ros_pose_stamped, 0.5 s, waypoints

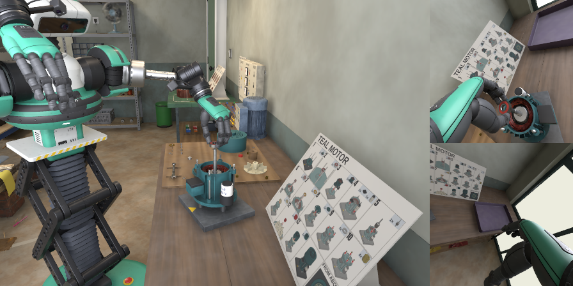R 461 -212 424, 0 0 -100, 100 0 0, 96, tips 15 -12 123, 21 106 124, 4 106 125, -13 107 122, -28 104 102. L 547 192 235, 0 -2 -100, -100 1 0, 24, tips 14 -26 124, 23 -65 125, 6 -65 125, -10 -43 56, -22 -42 51. Base. Camera 1041 -469 539, -56 75 -35, 80 60 0
right_pose: {position: {x: 0.4613, y: -0.2125, z: 0.4241}, orientation: {x: -0.708, y: -0.707, z: 0.001, w: 0.001}}
right_gripper: {position: 0.0960}
right_thumb: {thumb_x: 0.0150, thumb_y: -0.0120, thumb_z: 0.1231}
right_index: {index_x: 0.0211, index_y: 0.1056, index_z: 0.1242}
right_middle: {middle_x: 0.0040, middle_y: 0.1063, middle_z: 0.1253}
right_ring: {ring_x: -0.0125, ring_y: 0.1067, ring_z: 0.1216}
right_little: {little_x: -0.0281, little_y: 0.1044, little_z: 0.1022}
left_pose: {position: {x: 0.5473, y: 0.1922, z: 0.2354}, orientation: {x: 0.702, y: -0.712, z: 0.007, w: 0.005}}
left_gripper: {position: 0.0237}
left_thumb: {thumb_x: 0.0142, thumb_y: -0.0263, thumb_z: 0.1238}
left_index: {index_x: 0.0234, index_y: -0.0652, index_z: 0.1254}
left_middle: {middle_x: 0.0056, middle_y: -0.0650, middle_z: 0.1249}
left_ring: {ring_x: -0.0100, ring_y: -0.0434, ring_z: 0.0556}
left_little: {little_x: -0.0219, little_y: -0.0420, little_z: 0.0508}
base: {forward: 0.0000, left: 0.0000, turn_left: 0.000}

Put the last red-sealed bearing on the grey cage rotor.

right_pose: {position: {x: 0.4611, y: -0.2123, z: 0.4242}, orientation: {x: -0.708, y: -0.707, z: 0.000, w: 0.001}}
left_pose: {position: {x: 0.5472, y: 0.1916, z: 0.1937}, orientation: {x: 0.702, y: -0.712, z: 0.010, w: 0.005}}
left_gripper: {position: 0.0090}
left_thumb: {thumb_x: 0.0159, thumb_y: -0.0456, thumb_z: 0.1180}
left_index: {index_x: 0.0219, index_y: -0.0547, index_z: 0.1223}
left_middle: {middle_x: 0.0057, middle_y: -0.0558, middle_z: 0.1210}
left_ring: {ring_x: -0.0104, ring_y: -0.0430, ring_z: 0.0558}
left_little: {little_x: -0.0212, little_y: -0.0412, little_z: 0.0514}
